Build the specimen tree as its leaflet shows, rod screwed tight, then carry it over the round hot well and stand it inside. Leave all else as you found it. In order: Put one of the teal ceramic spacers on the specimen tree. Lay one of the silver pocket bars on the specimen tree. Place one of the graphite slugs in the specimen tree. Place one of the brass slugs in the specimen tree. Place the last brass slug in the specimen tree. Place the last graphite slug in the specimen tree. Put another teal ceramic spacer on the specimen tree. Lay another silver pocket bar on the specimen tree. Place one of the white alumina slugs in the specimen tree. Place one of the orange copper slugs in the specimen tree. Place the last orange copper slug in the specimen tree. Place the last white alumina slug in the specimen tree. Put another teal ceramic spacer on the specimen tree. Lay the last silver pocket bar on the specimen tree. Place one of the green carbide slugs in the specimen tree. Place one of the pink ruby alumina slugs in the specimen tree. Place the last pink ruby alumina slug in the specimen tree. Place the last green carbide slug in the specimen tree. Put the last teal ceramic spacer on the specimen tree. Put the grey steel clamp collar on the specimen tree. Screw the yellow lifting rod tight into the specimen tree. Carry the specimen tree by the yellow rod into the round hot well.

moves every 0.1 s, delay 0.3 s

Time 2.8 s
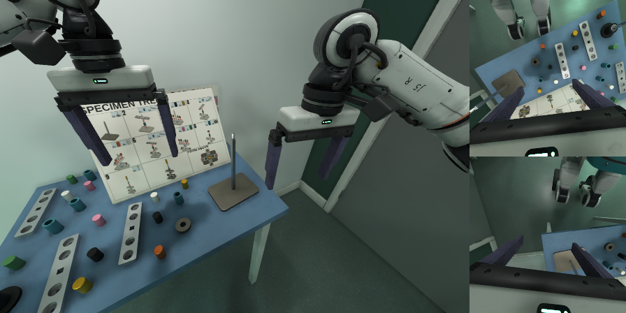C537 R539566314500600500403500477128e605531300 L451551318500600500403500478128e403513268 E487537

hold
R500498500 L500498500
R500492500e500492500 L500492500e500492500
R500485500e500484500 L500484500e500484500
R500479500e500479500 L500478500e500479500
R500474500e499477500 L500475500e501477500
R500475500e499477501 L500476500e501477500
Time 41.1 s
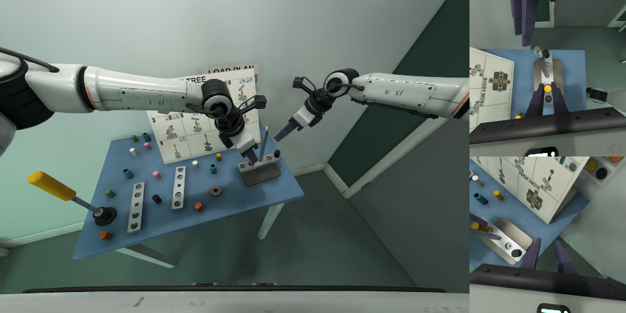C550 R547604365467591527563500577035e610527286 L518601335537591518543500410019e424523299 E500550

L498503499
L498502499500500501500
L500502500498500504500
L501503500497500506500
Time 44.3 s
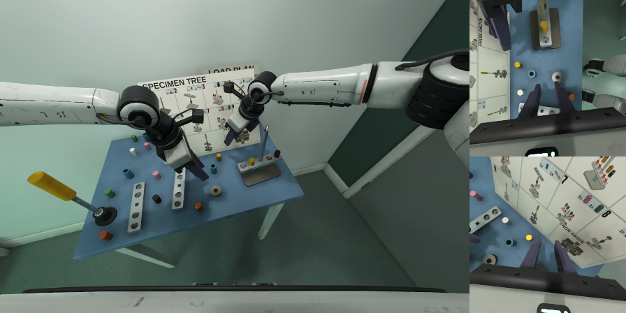C550 R495606359467591526563500578035e577523300 L474603319526596512541500409036e391520281 E500550

R497507497 L453510483499501501500
R499504499 L462512486
R500502500 L474512492
L487510496
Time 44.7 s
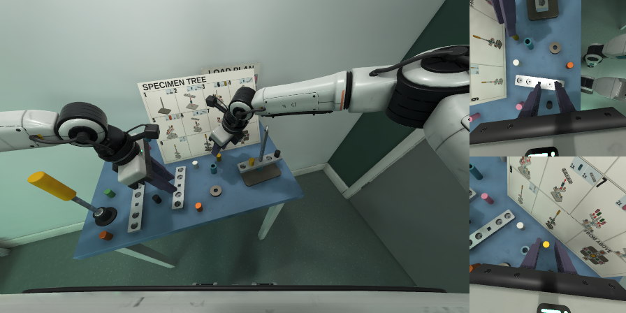C550 R486611352467591527563500578035e571524301 L451606310525596511540500408036e374524261 E500550

L496508498
L499504500
L499501501
hold
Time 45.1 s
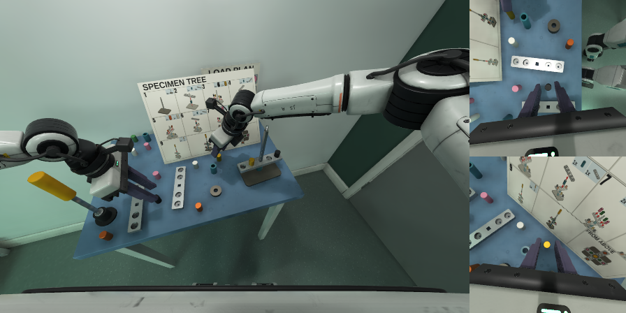C550 R486612351467591527562500578035e571525301 L439611306524596511540500408036e369529249 E500550

L500500500
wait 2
R500509500
R499517500
R499517499
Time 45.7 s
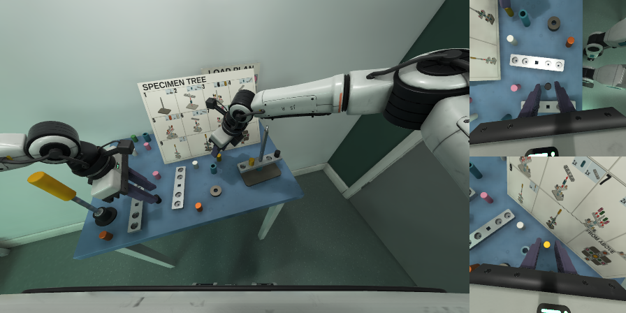C550 R486612351467591526562500578035e571525301 L438612306524597510540500408036e369529249 E500550

R500511500
R501506500
R500503500
hold
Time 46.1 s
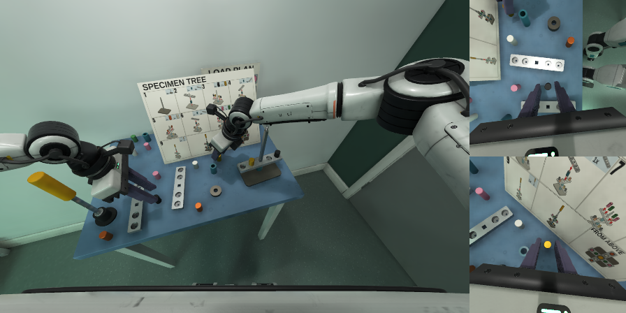C550 R486617351467591526562500578035e570528302 L438612306524597510540500408036e369529249 E500550

hold
hold
R501500500500501500477
hold
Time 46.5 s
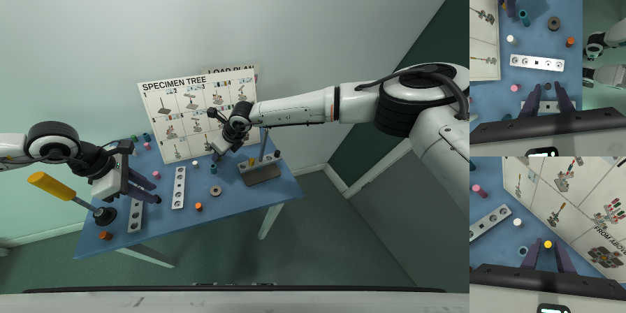C550 R486619351467591527562500578035e570529302 L438612306524597510540500408036e369529249 E500550

R500500501500500500500
hold
hold
hold
R500496499
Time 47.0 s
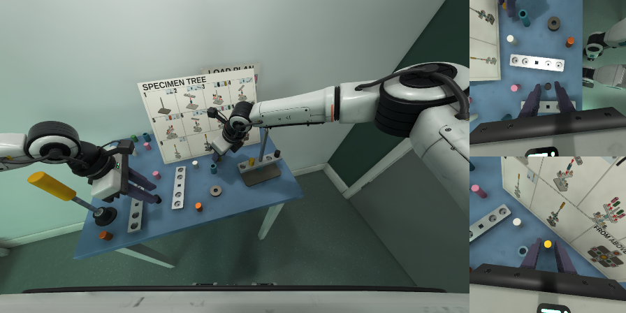C550 R486619352467591527563500578027e570529302 L438612306524597510540500408036e369529249 E500550

R501488500500500500493
R506481504500497500504
R515477510500493500500
R525476516499488500500
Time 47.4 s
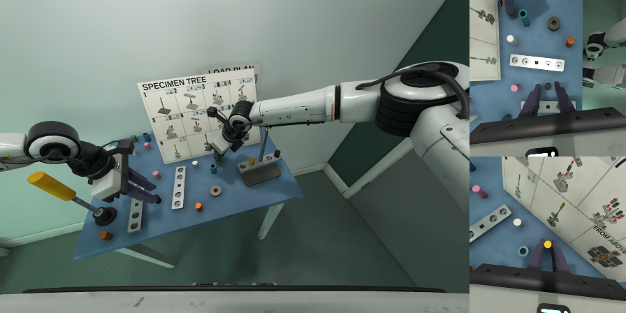C550 R486618351467591527563500578019e570528302 L438612306524597510540500408036e369529249 E500550

R534475521499482499500
R539475522499479499500
R542476520499478498500
R544477513499477496500
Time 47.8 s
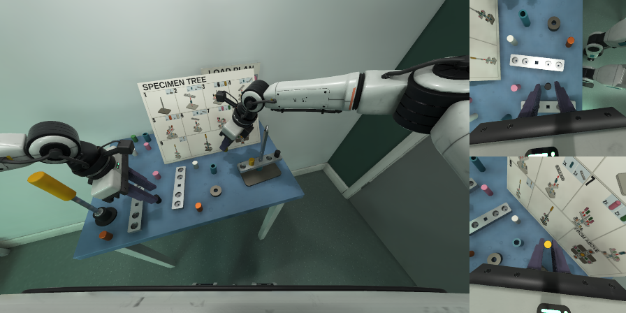C550 R494608357464591521551500586019e576526301 L438612306524597510540500408036e369529249 E500550

R544479506500476495500
R541484497500476496500
R536490486500476496500
R530498475500479495500
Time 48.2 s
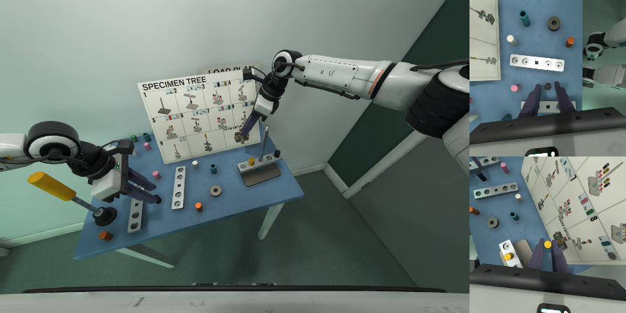C550 R513597364463593507519500598019e583528299 L438612306524597510540500408036e369529249 E500550

R525506464500482495500
R519512460500487496500e531496486
R512515463500494497500
R506514472500498498500
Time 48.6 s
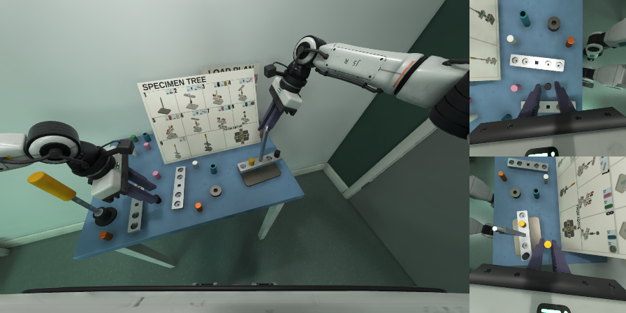C550 R529594356469595496486500599019e590526297 L438612306524597510540500408036e369529249 E500550

R502511484
R500507494
R500503498499500499500
R500501499
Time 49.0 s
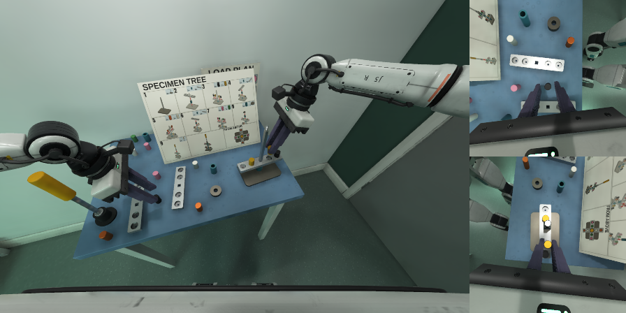C550 R533600342473596494476499597019e602526291 L438612306524597510540500408036e369529249 E500550

R500500500500500500500
hold
hold
hold
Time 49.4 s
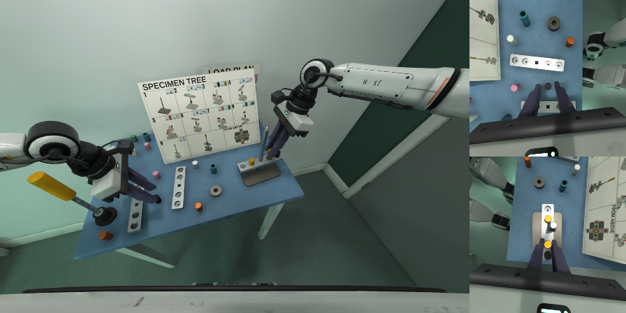C550 R533602341474596493476500597019e602526291 L438612306524597510540500408036e369529249 E500550

R500504501 L500509500500501500500
R499508501500500501500 L501517500
R499508501 L501517500
R500504500 L500512500
R499502499 L500507500
